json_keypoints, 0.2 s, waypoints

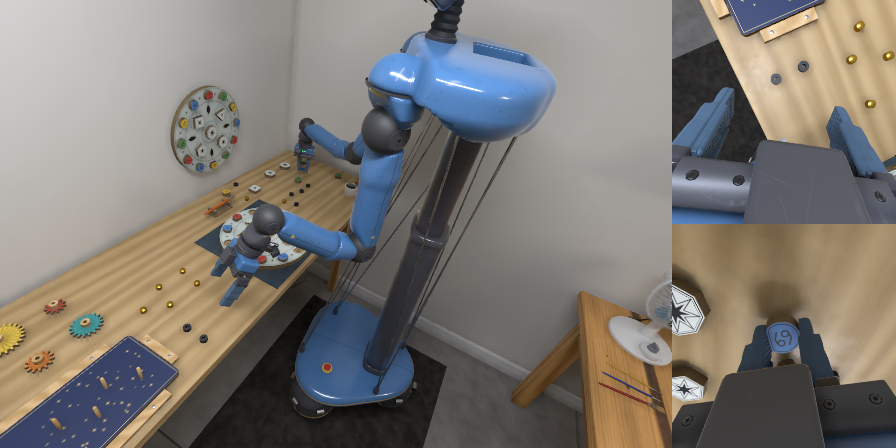R 518 -445 34, 0 0 -100, -98 -21 0, 29. L 357 487 187, 36 38 -85, 72 -70 0, 94. Base. Camera -11 982 880, 17 -78 -61, -94 -32 15
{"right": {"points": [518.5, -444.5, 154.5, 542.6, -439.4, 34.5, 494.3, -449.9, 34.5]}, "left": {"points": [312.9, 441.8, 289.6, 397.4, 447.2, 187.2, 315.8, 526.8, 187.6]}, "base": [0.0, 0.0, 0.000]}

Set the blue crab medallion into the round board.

{"right": {"points": [511.6, -418.8, 183.3, 529.5, -413.4, 63.3, 493.8, -424.5, 63.3]}, "left": {"points": [312.8, 442.9, 290.0, 396.8, 447.2, 187.2, 315.8, 527.4, 187.5]}, "base": [0.0, -0.3, 0.000]}
